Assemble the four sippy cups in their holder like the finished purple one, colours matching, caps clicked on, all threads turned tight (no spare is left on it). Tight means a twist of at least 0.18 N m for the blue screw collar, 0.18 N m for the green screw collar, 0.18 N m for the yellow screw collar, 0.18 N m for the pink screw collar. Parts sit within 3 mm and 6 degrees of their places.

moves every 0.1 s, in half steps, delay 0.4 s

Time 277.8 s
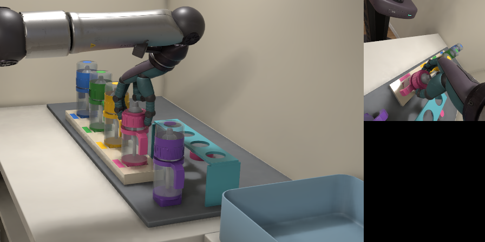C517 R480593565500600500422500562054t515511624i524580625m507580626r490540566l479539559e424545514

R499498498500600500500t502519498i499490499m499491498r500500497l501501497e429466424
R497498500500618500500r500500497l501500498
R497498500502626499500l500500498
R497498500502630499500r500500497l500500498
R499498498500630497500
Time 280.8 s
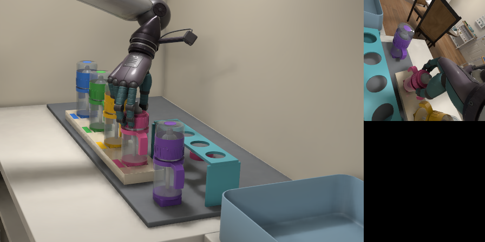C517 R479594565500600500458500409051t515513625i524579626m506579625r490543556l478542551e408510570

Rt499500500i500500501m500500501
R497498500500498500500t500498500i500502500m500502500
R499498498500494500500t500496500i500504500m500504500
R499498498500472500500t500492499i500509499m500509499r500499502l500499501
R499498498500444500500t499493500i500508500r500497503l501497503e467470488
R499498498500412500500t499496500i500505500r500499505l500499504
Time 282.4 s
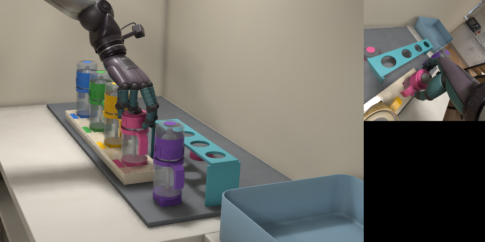C517 R479594565500600500580500440069t515505624i524588626m506589625r490540566l478539559e386495559

R500498497502424499500
R502498499502420499500e519538361
R502498499503416500500
R500496497504410499500
R500494497504398499500
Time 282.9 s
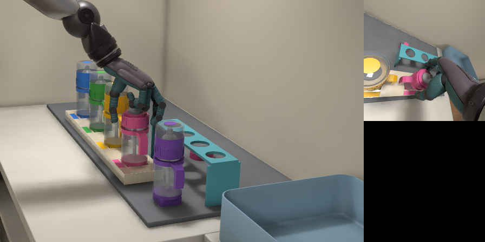C517 R479594565499600499600501507069t515505624i524588626m506589625r490540566l478539559e381493544

R500494497504384499500
R500496497503374500500
R499498498503370500500
R498500501501370502500
R497502503501370502500
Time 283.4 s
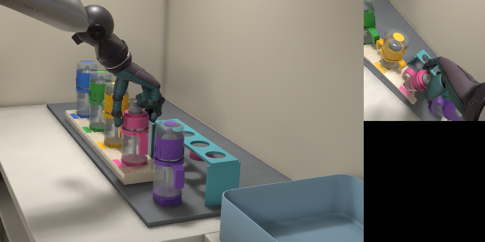C517 R480594565500600499571501571069t515505624i524588626m506589625r490540566l478539559e387507511

R497502503500370503500
R496502501498372501500e601568578
R496500501498388501500
R496500501498410501500
R496498501497444503500
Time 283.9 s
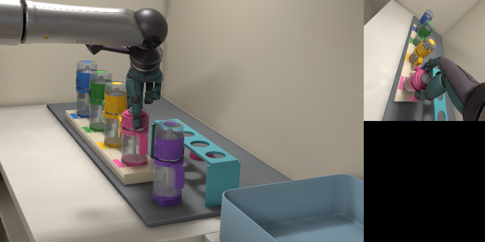C517 R480593565501600500479500598069t515505624i524588626m506589625r490540566l478539559e408535498

hold
R496500501
hold
hold
R498500501500500500500
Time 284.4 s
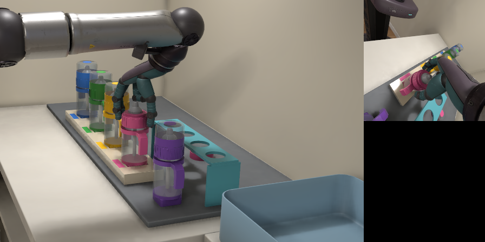C517 R480594565501600501420500560069t515505624i524588626m506589625r490540566l478539559e424545513

hold
R498498501500502500500t500505500i500496500m501495500
R498498501500506500500
R497498500500508500500t500505500i500496500m500495500
Rt500504500i500496500m500495500
R497498500t500504500i500496500m500495500
Rt500499500i500496500m500495500
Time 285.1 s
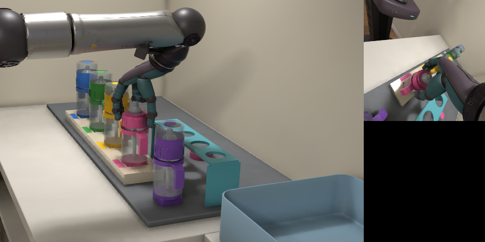C517 R480594565500600500420500559068t515505624i524588626m506588625r490540566l478539559e425545514

Rt500499500i500495500m500495500
Ri500495500m500501500
R497498500500514500500i500495500m500501500
R499500498500540500500t500504500i500498500m500498500
R499500498500572500500t501512499i499496499m500494499r500500498l501500498
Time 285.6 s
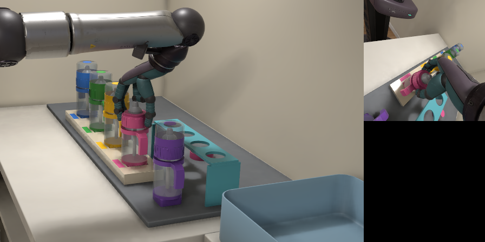C517 R480594565500600500422500562056t515510624i524581626m506580625r490540566l478539559e424545513

R500498500500602500500t501518498i499492498m500491498r500500497e431468424
R500498500502620499500t501517498i499491498l501501497
R499498498502628499500t501518498i499489499m500490498r500500497
R499498498500630497500r500500497l501500498
R499498498502630499500l500500498
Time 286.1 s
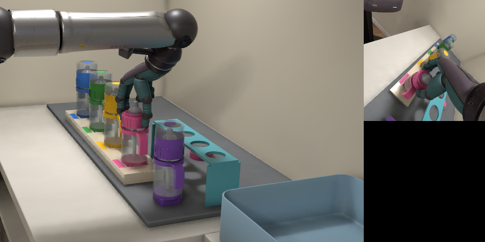C517 R480594565500600500443500582053t515511624i524579625m506579625r490540565l479539558e421543509

R499498498500630497500r500500497l500500498
R499500498500630500500
R496500498499622498500m499490498r500500497l500501498
R496500498499606498500
R495500497499592498500
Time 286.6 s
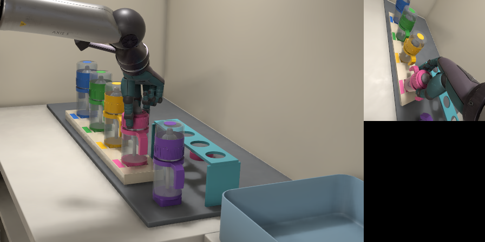C517 R480594565499600500537500593052t515512624i525578626m507578625r490540561l479540555e399526497

R496498495499584498500r499501499l500501498e468438646
R496498495499580498500
R495498497499578498500e485474612
R496498498499578498500r500501499
R496498498499586498500
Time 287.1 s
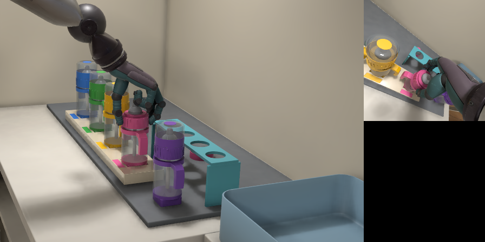C517 R480594565499600500594501533051t514512624i525578626m506578625r491540558l479541553e384499525

R496498498497594500500
R496498498497606500500r500502499
R496498498498616501500
R496498498498626501500
R494498499498630501500
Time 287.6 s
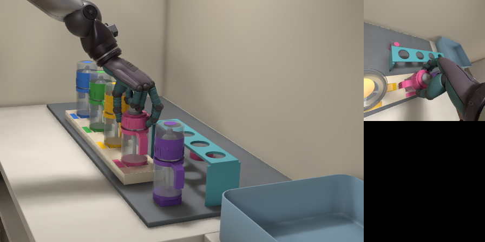C517 R480594565500600501596500471051t515512624i525578626m506579625r490541557l478542551e381493549

R494498499498624501500
R496498501498612501500
R496498501498594501500
R493498501498572501500
R493498501500548500500t508517498i497490498
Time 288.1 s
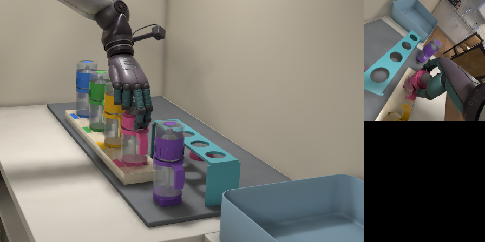C517 R480594565500600501534501406051t515512624i525578626m506578625r490543556l478542551e392498563

R493498501501526502500
Rt511517498
hold
hold
R500498500500518500500t512517498i497489498e515512496
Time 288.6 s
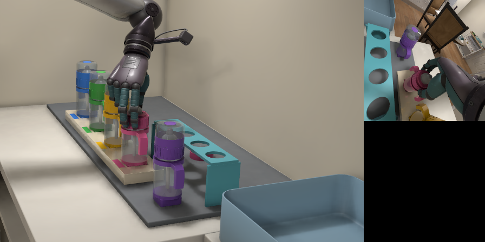C517 R479594565500600500475500403050t509513624i526578626m506577625r490543556l478542551e405508570

R500498500500530500500
R500498500500528500500
Rt513517498
hold
R500498500502504499500
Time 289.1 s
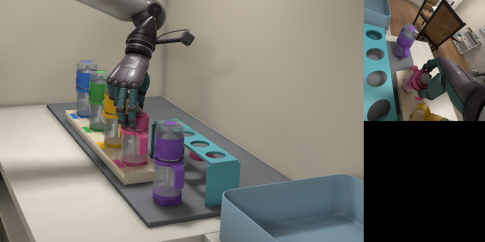C517 R479594565500600500468500405050t510513624i525578625m506577625r490543556l478542551e406509570

hold
Rt511513499i497491499m500493498
Rt504504500i499497500m500498500
R502498499500500500500t500499500i500501500m500501500
Rt500497500i500503500m500503500
R499494498t500495500i500505500m500504500
R499476498502498499500t503486500i499514500m500515500r500498504l500499504
R500452500502492499500t503489500l500499503
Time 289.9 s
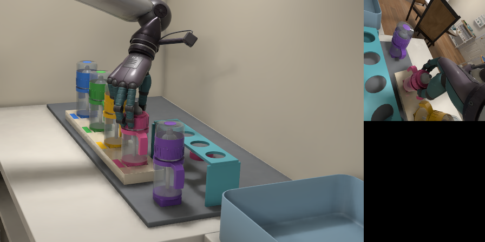C517 R479594565500600500460500408051t511513624i525579625m507578625r490543556l478542551e408511570

R509434505500478500500t503493500i499508500m500509500r500498507l501498506
R520430515500466500500t502499500r500500504l500500503
R537446530500458500500t502501500i500499500m500499500r500500504l500500503
R550468540500454500500i500499500r500500502l500500502
R560494546499454498500r500500502
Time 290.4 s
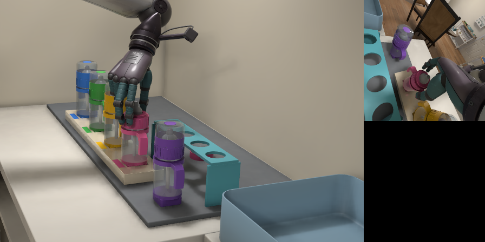C517 R479591565500600500462500408076t512501624i524592626m506591626r490541559l478541554e407510570

R564512548499454498500r500500502
R563526547500454500500l500500501
R560532546500454500500r500499501
R559536545502454499500e528530509
R558540546502454499500l501499501e528530506
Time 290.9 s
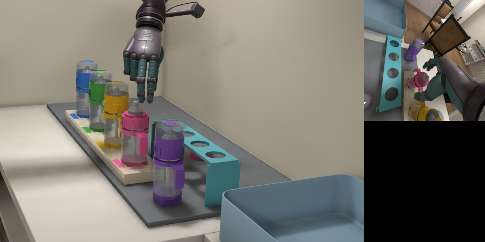C517 R488581572500600500492500400077t515501624i524593626m506593626r490541564l478540558e406509572

R557542542500454497500
R554546541500454497500
R553550540502454499500
R548556538502454499500
R543562532500454500500
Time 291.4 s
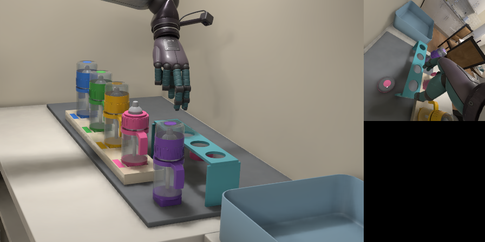C517 R502588583499600500528500404077t515501624i524593626m506593626r490540566l478540559e413516575

R536564525500456500500
R524562517502460499500
R512550508502468499500
R503532503
R500514500502492499500
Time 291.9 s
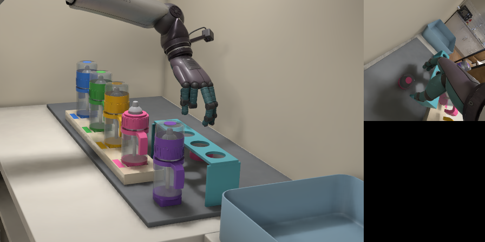C517 R514600592499600500560500420077t515501624i524593626m506593626r490540566l479539560e418523577

hold
hold
hold
hold
hold
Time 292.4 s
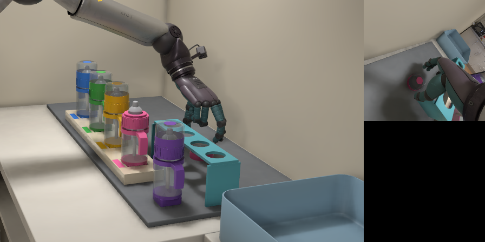C517 R518610595500600500576500435077t515501624i524593626m506593626r490540566l479539560e420525576

R499498496
hold
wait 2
R499520498t500506500i500496500m500495500
R499540498
R499552498t500506500i500496500m500495500
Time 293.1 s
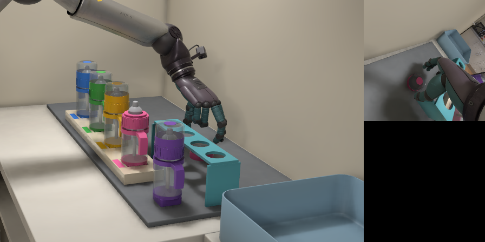C517 R518610594500600500576500435077t515501624i524593626m506593626r490540566l479539560e420525575

R499542498499500498500t500506500i500496500m500495500e512522503
R499526498t500505500i500496500m500495500
Rt500505500i500496500m500495500
R499500498t500505500i500496500m500495500
Ri500496500m500495500
Rt500504500i500496500m500495500
